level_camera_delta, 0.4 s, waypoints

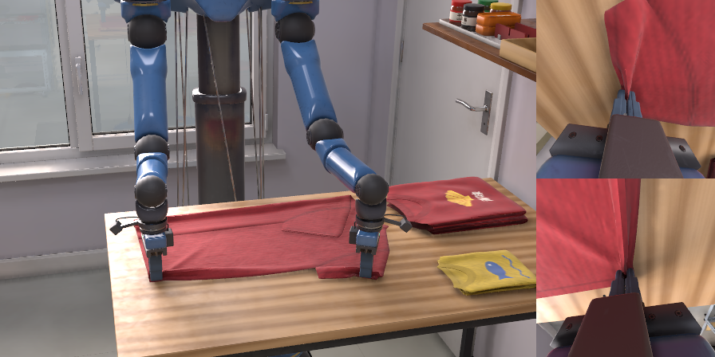R -269 929 1583, 0 100 -1, 28 -1 -96, 6. L 253 929 1605, 0 100 -1, 24 1 97, 6. Base. Camera 944, 0 39 92, 100 -1 0

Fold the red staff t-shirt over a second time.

R499504504501500500501 L501505504501500500502 B500500500
